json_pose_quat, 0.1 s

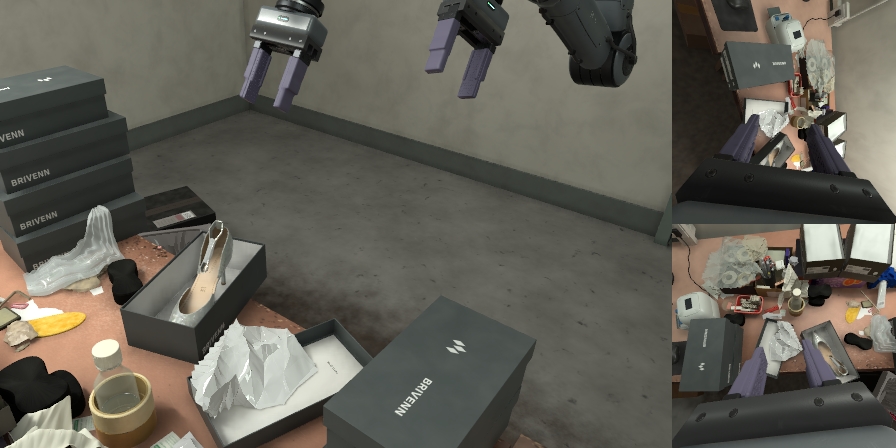R 631 26 472, 56 7 -82, 19 -98 4, 50. L 450 221 506, 63 14 -76, 76 -30 57, 67. Base. Camera 1142 624 729, -64 -57 -51, -68 74 2
{"right": {"position": [0.631, 0.026, 0.472], "rotation": [0.008, -0.950, -0.098, -0.298], "gripper": 0.050}, "left": {"position": [0.450, 0.221, 0.506], "rotation": [0.145, 0.743, 0.575, 0.311], "gripper": 0.067}, "base": [0.000, 0.000, 0.000]}

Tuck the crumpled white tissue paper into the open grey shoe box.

{"right": {"position": [0.643, 0.059, 0.473], "rotation": [0.009, -0.947, -0.061, -0.315], "gripper": 0.048}, "left": {"position": [0.443, 0.232, 0.516], "rotation": [0.058, 0.843, 0.399, 0.355], "gripper": 0.065}}
